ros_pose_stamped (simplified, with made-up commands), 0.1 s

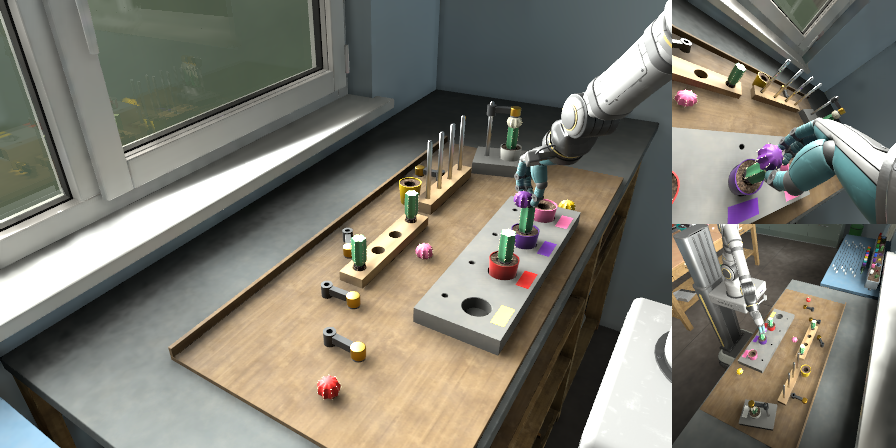R 380 -259 136, 0 0 -100, 70 -71 0, 19, tips 14 23 104, 20 58 105, 5 51 103. Base. Camera 149 635 615, 51 -69 -52, -82 -57 -5
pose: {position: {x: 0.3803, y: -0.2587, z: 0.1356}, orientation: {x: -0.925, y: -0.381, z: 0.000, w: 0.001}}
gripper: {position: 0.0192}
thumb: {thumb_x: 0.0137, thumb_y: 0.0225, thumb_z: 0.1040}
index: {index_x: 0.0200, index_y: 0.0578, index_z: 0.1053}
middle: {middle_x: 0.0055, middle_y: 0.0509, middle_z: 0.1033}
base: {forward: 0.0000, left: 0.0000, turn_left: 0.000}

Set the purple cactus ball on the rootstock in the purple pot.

pose: {position: {x: 0.3803, y: -0.2594, z: 0.1358}, orientation: {x: -0.925, y: -0.381, z: -0.001, w: 0.001}}
gripper: {position: 0.0043}
thumb: {thumb_x: 0.0157, thumb_y: 0.0316, thumb_z: 0.1019}
index: {index_x: 0.0188, index_y: 0.0488, index_z: 0.1032}
middle: {middle_x: 0.0055, middle_y: 0.0508, middle_z: 0.1033}
base: {forward: 0.0001, left: 0.0002, turn_left: 0.000}
